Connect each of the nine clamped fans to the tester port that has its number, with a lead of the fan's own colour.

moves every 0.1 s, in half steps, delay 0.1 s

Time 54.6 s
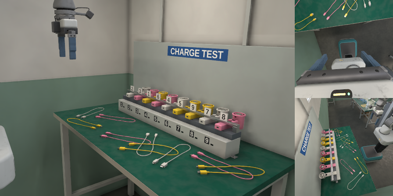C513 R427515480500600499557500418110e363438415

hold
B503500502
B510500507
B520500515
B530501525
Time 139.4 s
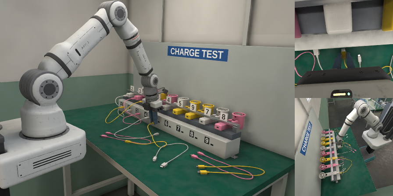C513 R510605562512599509562500421015e463473515

R507500505498502500500
R507500507
R507500507
R509500507
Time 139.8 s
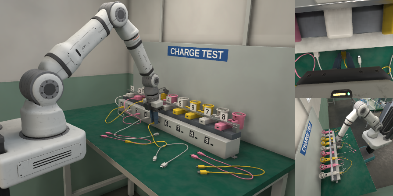C513 R511605563512599508561499421015e464474516

R509500505
R513500510502500498500
R520500515
R524500518505500497500
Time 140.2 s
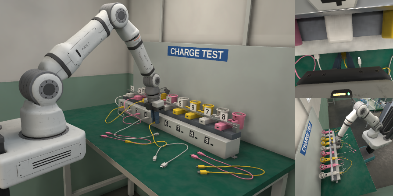C513 R512605563512599508561499421015e464475517

R523500520505500495500
R518500515
hold
hold
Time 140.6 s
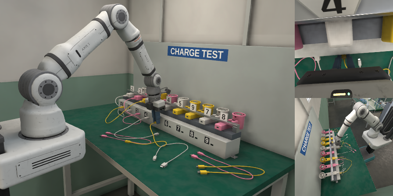C513 R513605564512599508561499421015e465476517

R513500510503500496500
R505500505502500498500
R502500502
R500500500
R498500500500500500500
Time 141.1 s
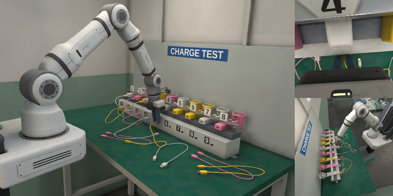C513 R513605564512599509561500421015e465475517

hold
hold
R498500500500498500515
hold
hold
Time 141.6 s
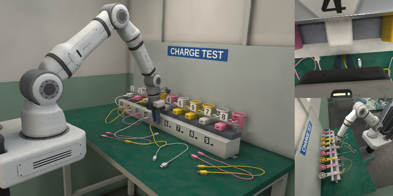C513 R513605564512599508561499421015e465475517

hold
R500496498
R498484498
R497472492
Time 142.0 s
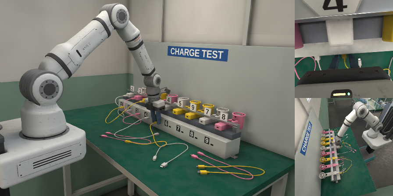C513 R513605564512599508562499421030e465475517

R503472466500498500500
R511482437502496498477
R517502424502494498500
R516514430502494498500
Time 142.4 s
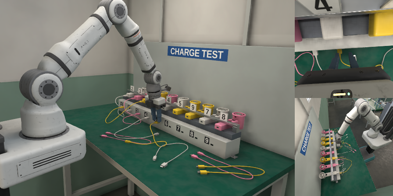C513 R514600558512599509563500422030e464470511

R512526457502494498500
R505528482
R500518498
hold
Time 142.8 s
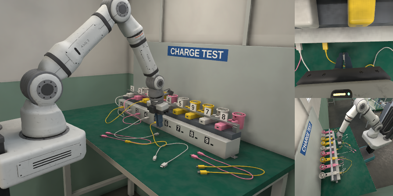C513 R516604548513598512566500425006e467470507

R500500500
hold
R498500500
R493502495500498500500
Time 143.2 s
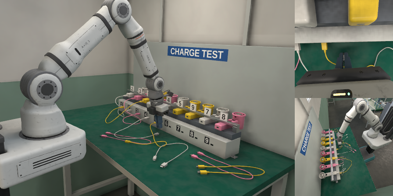C513 R516605548513599512566500425003e468471508

R489506490500496500500
R489514490
R491520493500498500500
R493522495
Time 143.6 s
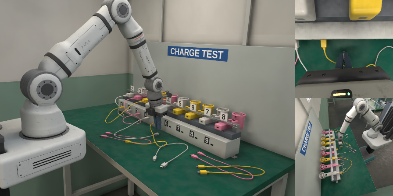C513 R514607547513599512567500426003e468471508

R498518498500500500517
R500510500
hold
hold
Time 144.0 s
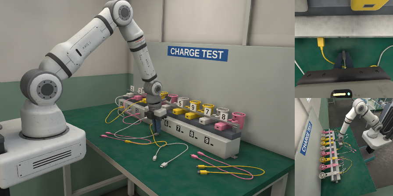C513 R514610546512599512567500426015e469473509

R500500500
R500510500
R498518498
R493518495
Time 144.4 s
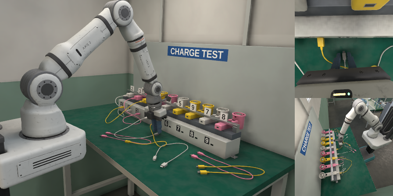C513 R514611546513599512567500426020e469473509

R489510490
hold
hold
hold
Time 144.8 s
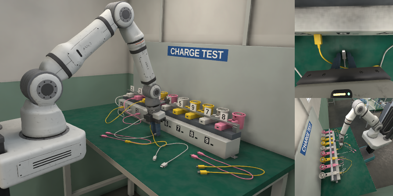C513 R512614545513598512567500426020e470474510

R498502498500500500479
hold
hold
hold
hold
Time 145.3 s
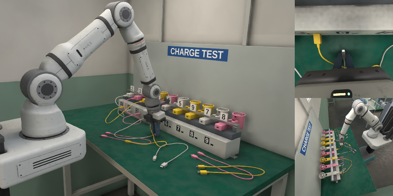C513 R512614544513598512567500426012e470474510

hold
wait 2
R501490504500502500500
R505476507500506500500
R510454512500510500500
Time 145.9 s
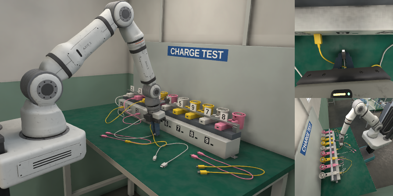C513 R512613545513598512567500426011e470474509

R510440518500512500500
R506426531500506500500
R498420544500496500500
R493422560500492500500
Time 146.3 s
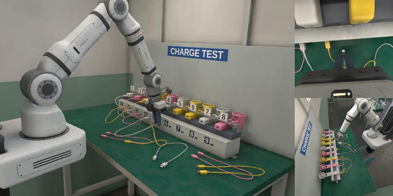C513 R514600550514598511562500422011e465468507

R492434568500492500500
R501452565500498500500
R509470552500504500500
R514486532500510502500
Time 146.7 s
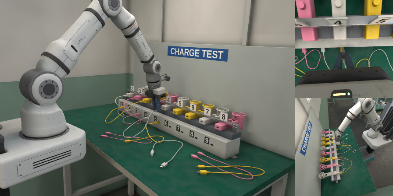C513 R513587563513598511565500424011e459464509

R514498518500510500500
R509502507502506500500
hold
hold
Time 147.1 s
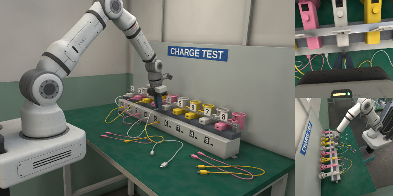C513 R516587566514599510561500420011e459466511

hold
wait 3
R504500503498500498500
R507500505
R509500507
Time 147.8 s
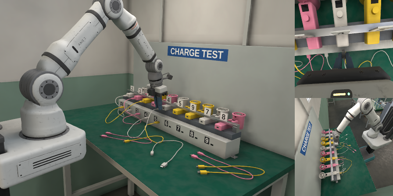C513 R516587566514598510561500420011e459466511

R509500505
R509500505
R509500507502500498500
R511498510503500496500
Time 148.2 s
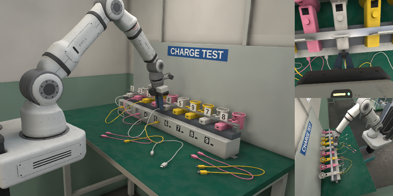C513 R518587568514598510561499420011e460468512

R514498512
R518498515503500496500
R518498515
R518498515505500495500
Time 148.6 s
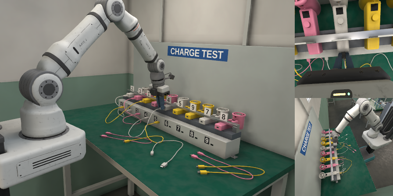C513 R519587569515598510561499420011e461469513

hold
hold
R511498510503500496500
R505498505502500498500
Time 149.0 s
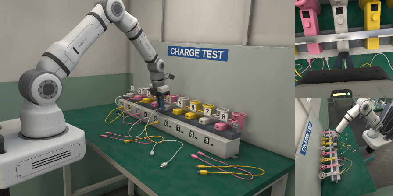C513 R519587569515598510561499420011e461469513

R502498502
R500498500502500500500
R498498500500500500500
hold
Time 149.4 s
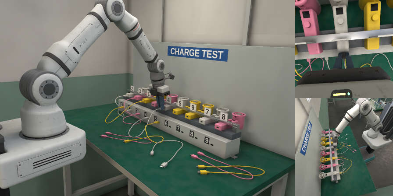C513 R519587569515598510561499420011e461468512

hold
R498498500500500500515
hold
hold
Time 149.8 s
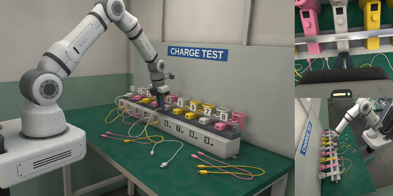C513 R519587569515598510561499420011e461468512

hold
hold
hold
R500498498
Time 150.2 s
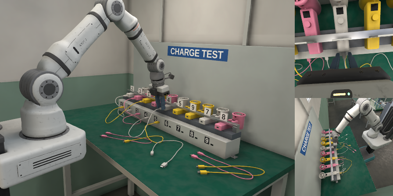C513 R519587569515598510561499420026e461468512

R498484498
R493472495500498500500
R477472491500486500500
R462484484500470500500
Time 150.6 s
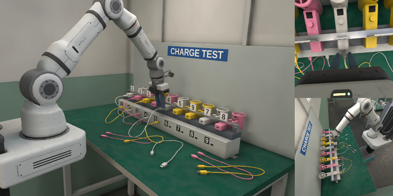C513 R518583568515598510562499421026e459466511

R448500480500454500500
R437512477500444500500
R429518474500438500500
R427518473500436500500
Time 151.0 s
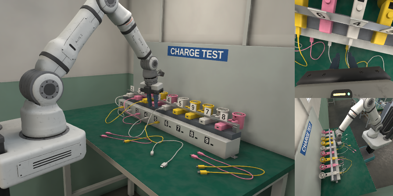C513 R506584564510598515585499447026e455461507

R427518473500436500500
R427520473498436500500
R429522474498434500500
R429522474500434502500
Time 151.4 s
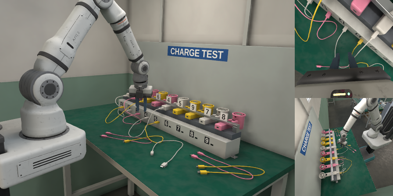C513 R493587559504598518599499484026e451457505

R429524474500436502500
R429524474500436500500
R429526476500434500500
R429526476498434500500
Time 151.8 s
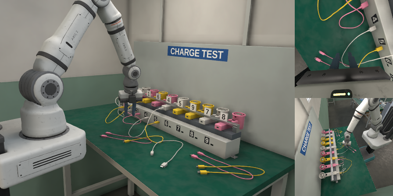C513 R478592553495598517595500530026e448456505

R429526474498434500500
R429526474500436500500
R431526474500438500500
R437526477500440500500
